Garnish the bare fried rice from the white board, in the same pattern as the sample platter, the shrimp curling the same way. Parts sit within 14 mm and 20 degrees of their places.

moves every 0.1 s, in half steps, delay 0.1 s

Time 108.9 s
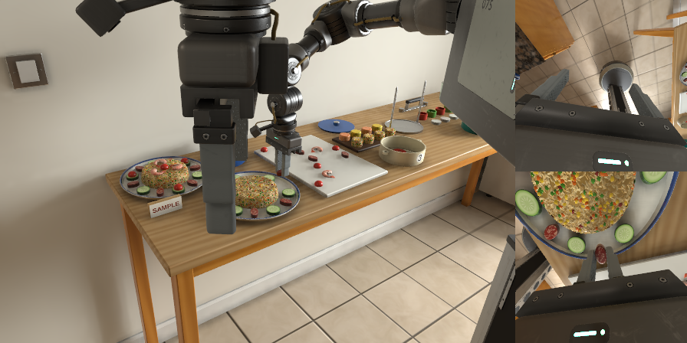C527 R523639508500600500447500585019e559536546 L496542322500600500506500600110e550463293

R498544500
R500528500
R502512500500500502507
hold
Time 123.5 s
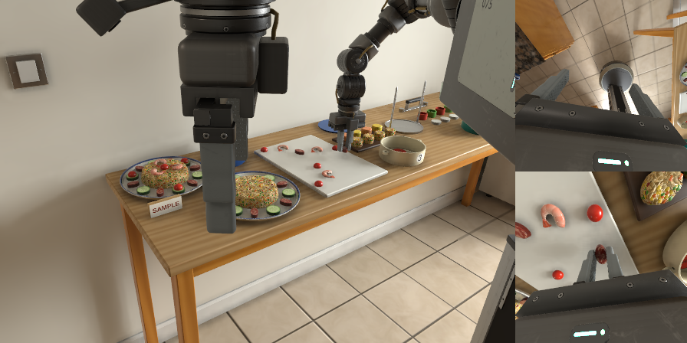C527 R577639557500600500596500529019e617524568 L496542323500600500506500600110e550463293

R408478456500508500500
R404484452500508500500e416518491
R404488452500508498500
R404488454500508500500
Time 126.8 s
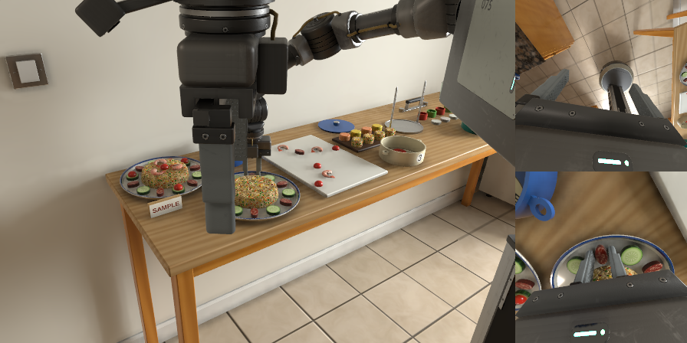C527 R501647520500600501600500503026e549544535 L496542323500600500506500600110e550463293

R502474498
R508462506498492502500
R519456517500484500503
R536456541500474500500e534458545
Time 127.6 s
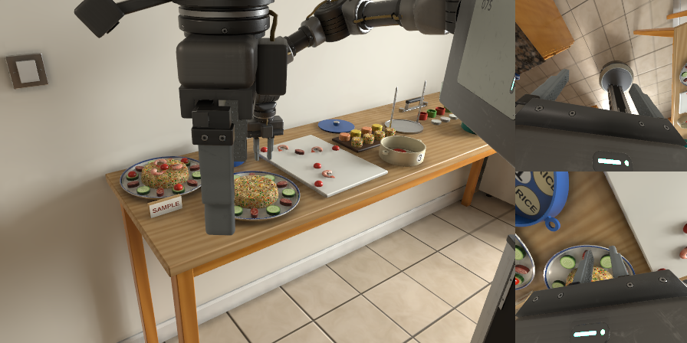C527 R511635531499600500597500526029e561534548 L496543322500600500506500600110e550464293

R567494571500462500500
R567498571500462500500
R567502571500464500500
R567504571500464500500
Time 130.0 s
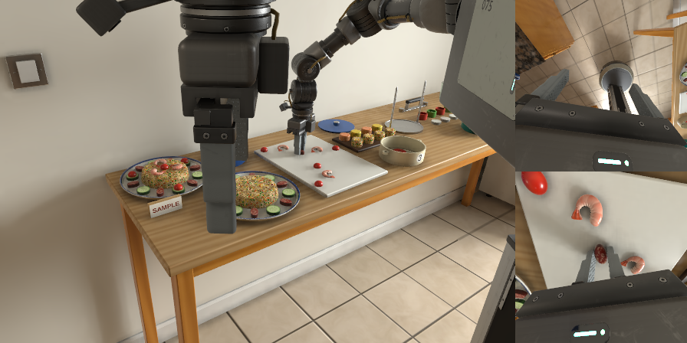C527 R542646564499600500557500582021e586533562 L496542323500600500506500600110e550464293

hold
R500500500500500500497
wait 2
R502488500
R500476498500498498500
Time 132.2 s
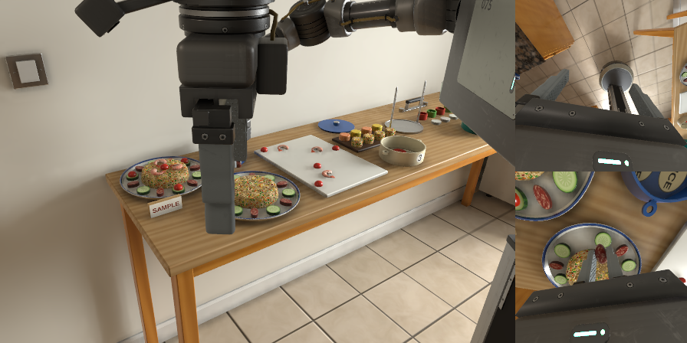C527 R486633513501600500549500587019e540534527 L496543323500600500506500600110e550463293

R465512467
R479512481500498500500
R492508492500498500500
R496502498
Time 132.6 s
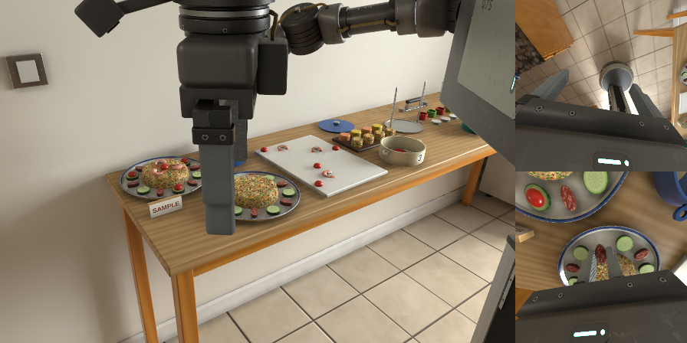C527 R480636507501600500547500588019e533537514 L496543322500600500506500600110e550463293

hold
hold
hold
R500522502
R500544504500502502500
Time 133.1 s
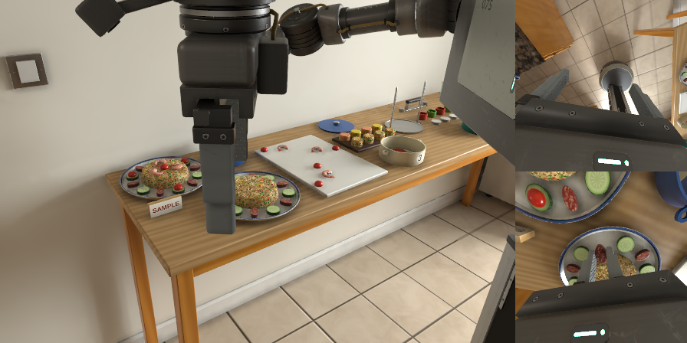C527 R479636507500600500547500588019e533537514 L496542322500600500506500600110e550463293

R502554502
R498544500
R500528500
R500512500500500500507
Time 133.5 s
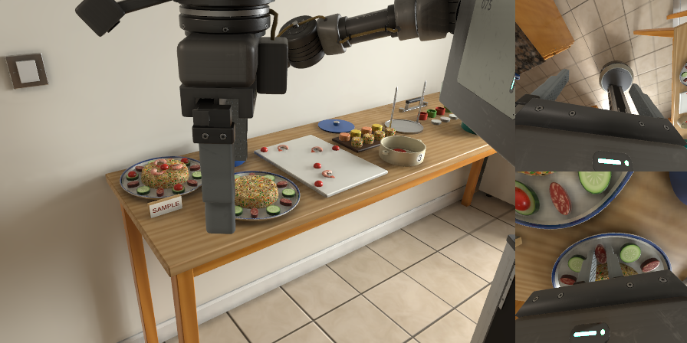C527 R479646507500600500548500588019e532544509 L496542323500600500506500600110e550463293

hold
hold
hold
hold
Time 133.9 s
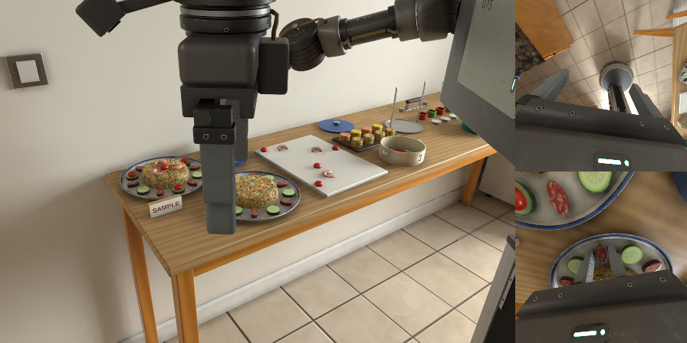C527 R479647507500600500548500588026e532545508 L496542322500600500506500600110e550463293

hold
hold
R500486500500498500500
R500472500
R504454500
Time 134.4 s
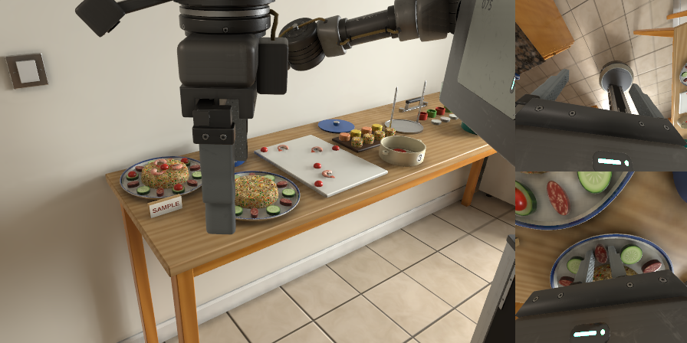C527 R479646507500600500547500588026e532545509 L496543322500600500506500600110e550463293

R514442499500500500508
R538432502
R564432501500502500500
R588446502
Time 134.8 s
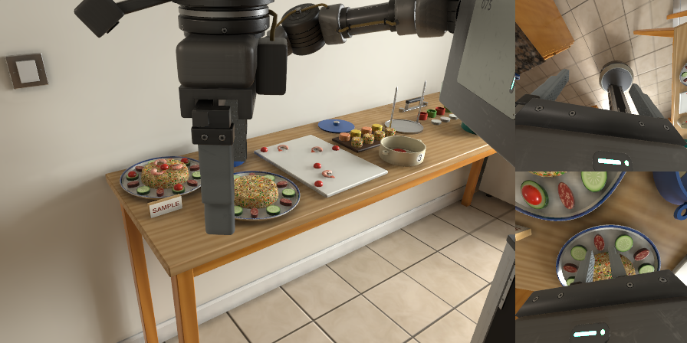C527 R482635507500600500547500588030e535536519 L496543322500600500506500600110e550463293

R600464504e559470586
R606484504498502498500e561482576
R608496502e561494566
R610506504500502498500e558500558
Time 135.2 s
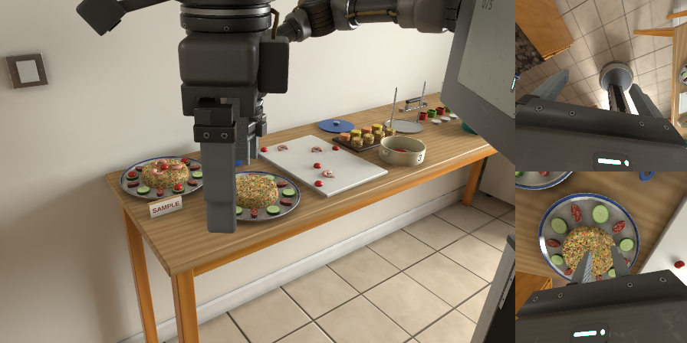C527 R502626507499600500548500588034e547529537 L496542323500600500506500600110e550463293

R610510504500502498500
R608516504
R606520502
R604526502500502498500
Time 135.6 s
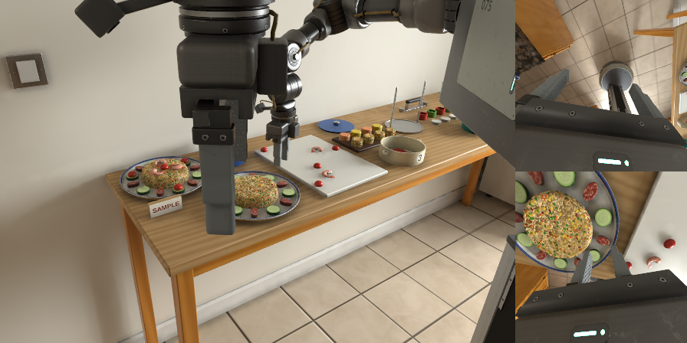C527 R524628508499600500549500587034e559530548 L496542322500600500506500600110e550464293

R598528502
R582528503500502500500
R566526501
R544522500
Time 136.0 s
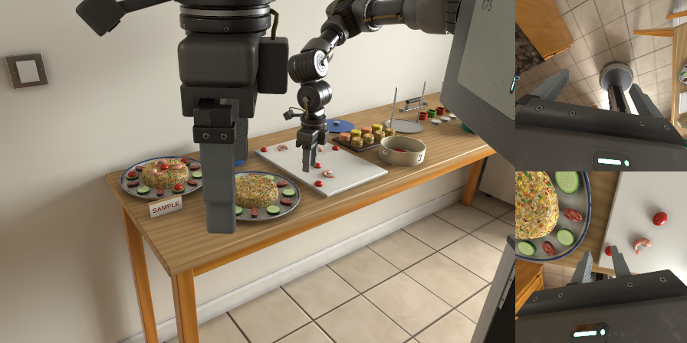C527 R544634508500600501550500586034e570534554 L496542323500600500506500600110e550464293

R526518501500502498500
hold
hold
R500500500
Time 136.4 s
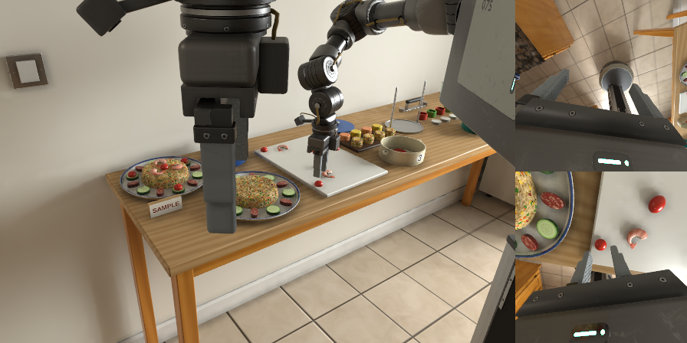C527 R551637508500600500551499586034e573536555 L496542323500600500506500600110e550464293

hold
hold
R498518500498500502500
R498536500e498514494
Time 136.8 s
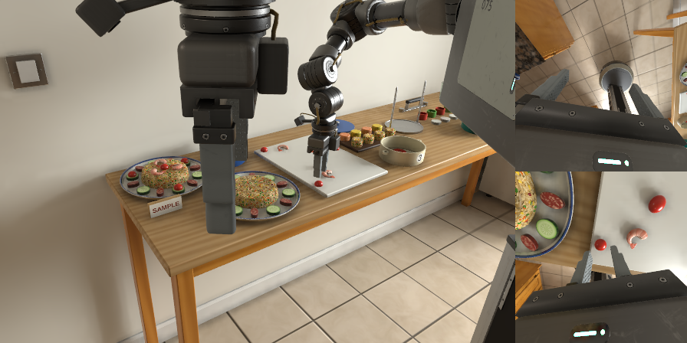C527 R550637508500600500551500586034e573536556 L496542323500600500506500600110e550464293

R498542500
R498536500500500500497
R500524500
R500512500
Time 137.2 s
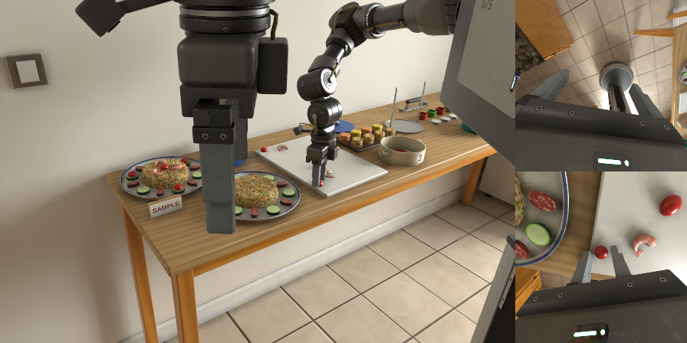C527 R550646509500600500551500586033e572540554 L496543323500600500506500600110e550463293

R500502500500500500497
R500500500
R500500500500500500497
hold
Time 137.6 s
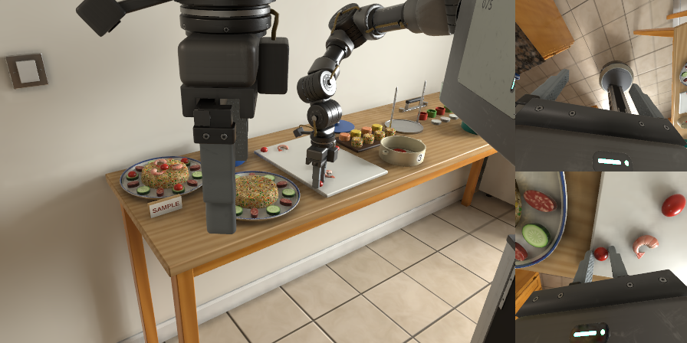C527 R550646509500600500551500586025e572541554 L496542323500600500506500600110e550463293

R500500500500500500497
hold
hold
R502488500
R500476498
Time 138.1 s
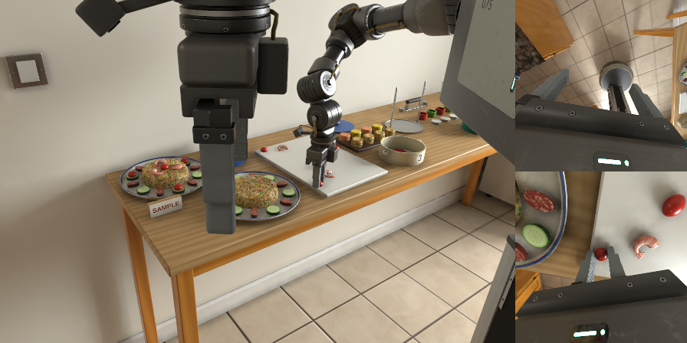C527 R550646509500600500551500586024e572541554 L496542323500600500506500600110e550463293

R494462492
R483454483
R465454463500502500500
R446462446
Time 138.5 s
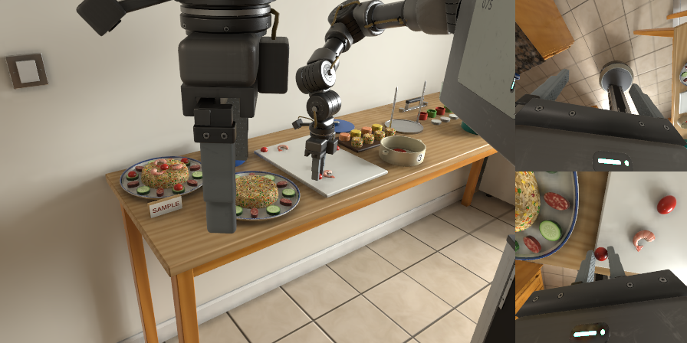C527 R548638506500600500552501586024e571537554 L496542323500600500506500600110e550463293

R433472433500502500500
R429482431502504500500e418494439
R429488431e419494433
R429492431500504500500
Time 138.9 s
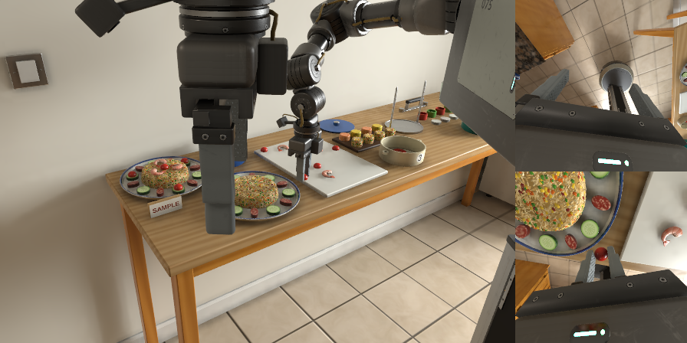C527 R534633493499600500554500584024e557536545 L496543323500600500506500600110e550463293

R433498433
R435504435500504500500
R444508444
R456510456500502500500
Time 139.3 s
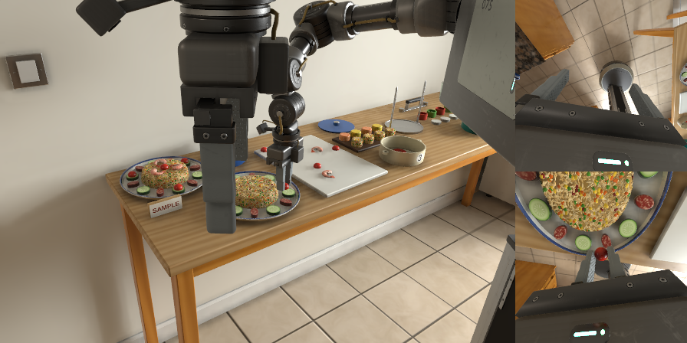C527 R520633479500600500556500583024e543537530 L496542323500600500506500600110e550463293

R471512471500502500500
R483512483
R494508494
hold
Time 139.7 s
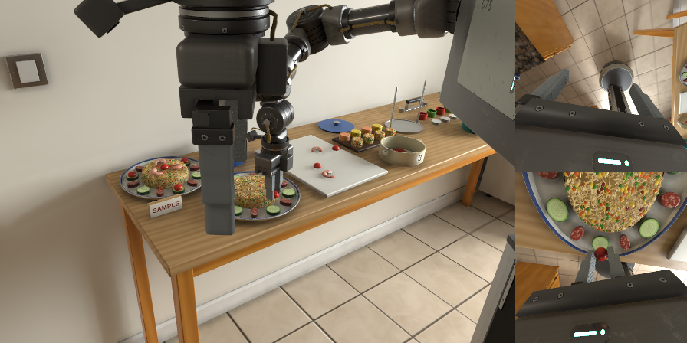C527 R515635474500600500557499582024e538539522 L496543322500600500506500600110e550463293

hold
hold
hold
R500518500
R500534500498500502500
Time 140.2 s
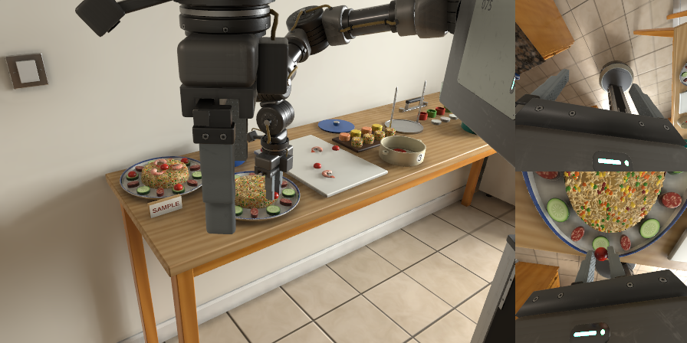C527 R515635474500600500557500582024e538539522 L496542323500600500506500600110e550463293

R500542500
R498538500
R500526500
R500512500500502500507
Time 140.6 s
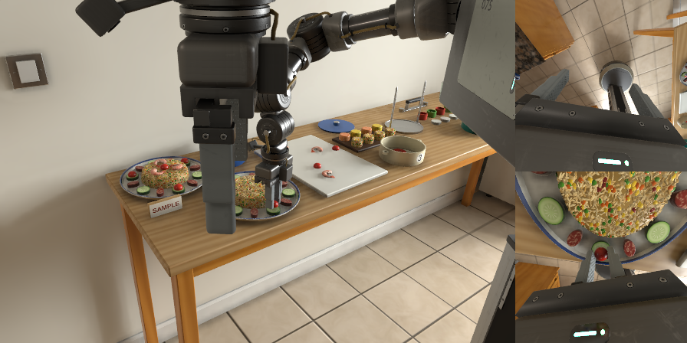C527 R514643474499600500557501582024e539544521 L496542323500600500506500600110e550464293

hold
hold
hold
hold
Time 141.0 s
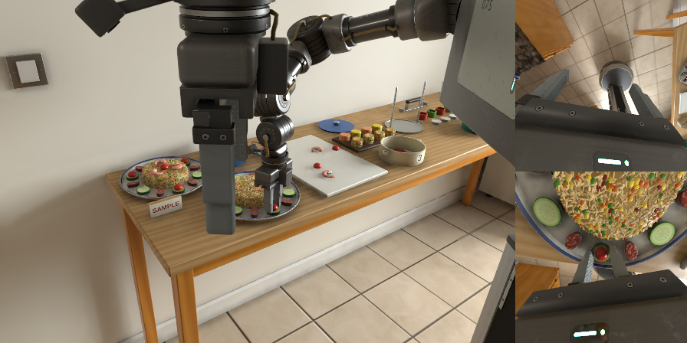C527 R514645473500600500557501582031e539545521 L496542322500600500506500600110e550463293

hold
R500488500502498500500
R502474502
R508456510500500498500e501468516
R521448525500504498503e509460532
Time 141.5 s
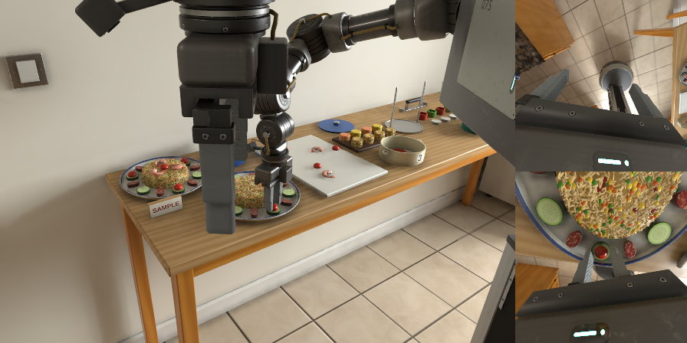C527 R514642474499600500557500582031e538543521 L496542323500600500506500600110e550463293

R540450548500508500500
R559460572500512500500
R567472585500514500500
R568482589500512500500
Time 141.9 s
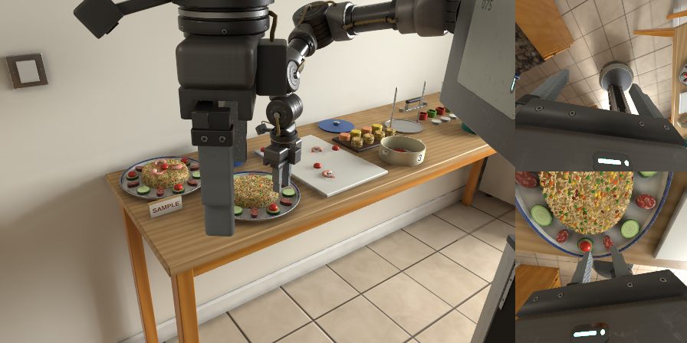C527 R522632483500600500561500579034e544536532 L496543322500600500506500600110e550463293

R568490589500512498500
R566492589500512498500
R564496594500512500500
R564498594500512500500e599480564
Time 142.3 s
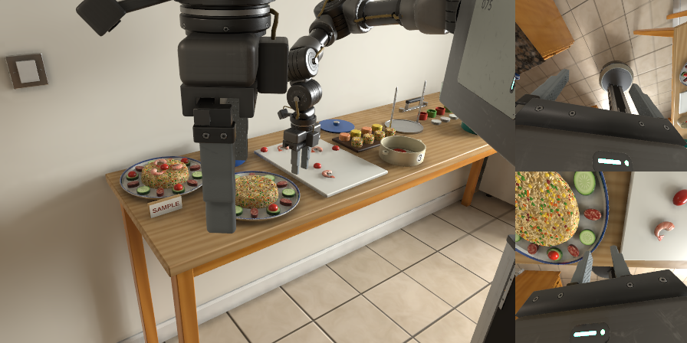C527 R536630501500600500568500573034e562533549 L496542323500600500506500600110e550463293

R564500596500514500500
R560502596500512500500
R558504598500512498500
R556506598500512500500
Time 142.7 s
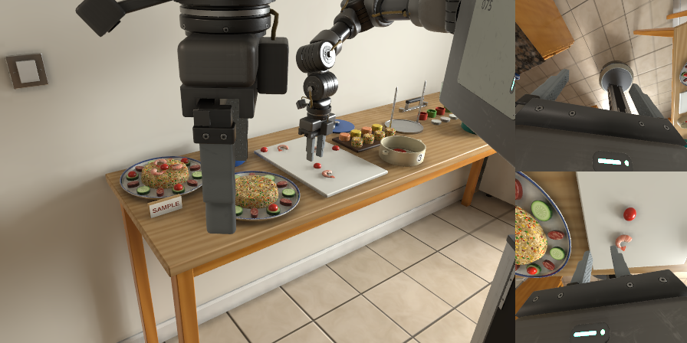C527 R549630521500600500574500567034e583530561 L496542323500600500506500600110e550464293

R554508598500512500500
R554508598502512500500
R550510600502514500500
R548512600500514500500
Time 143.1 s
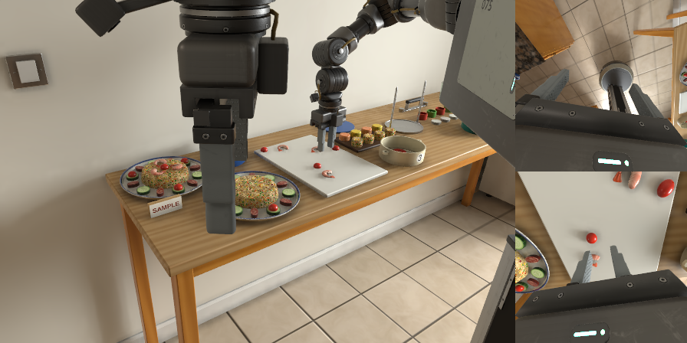C527 R561631542500600500580500560034e604526567 L496542323500600500506500600110e550464293

R544512600500512500500
R542514596500512500500
R535516583502512500500
R529516567502512500500
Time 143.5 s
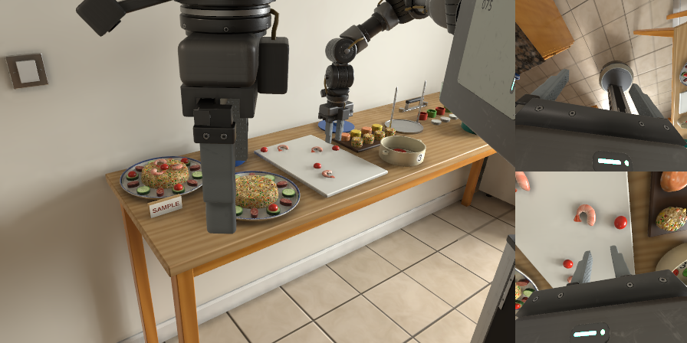C527 R570634562500600500585500553034e616524568 L496542323500600500506500600110e550464293

R518512545500510500500
R511510528500508500500
R504506512
hold
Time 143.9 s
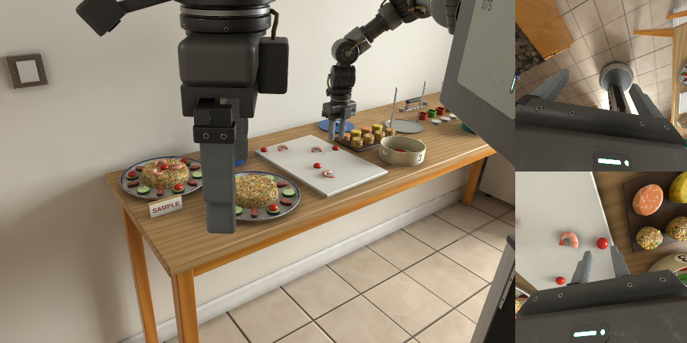C527 R575637573500600500589500546034e618524568 L496542323500600500506500600110e550464293

R500500500
hold
hold
R500520500
R500538500
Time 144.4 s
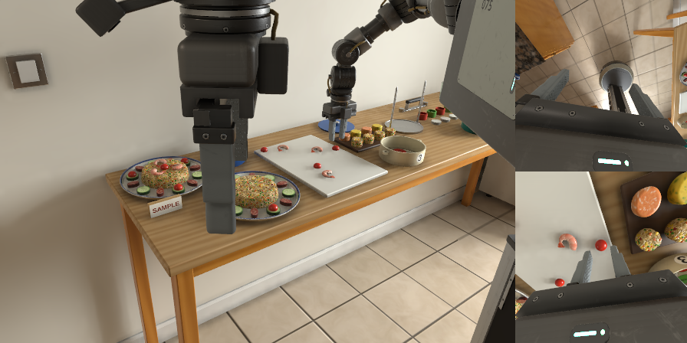C527 R575637573500600500589500546034e618524568 L496542323500600500506500600110e550464293

R500544498
R498538498500500500497
R500524500
R502510500
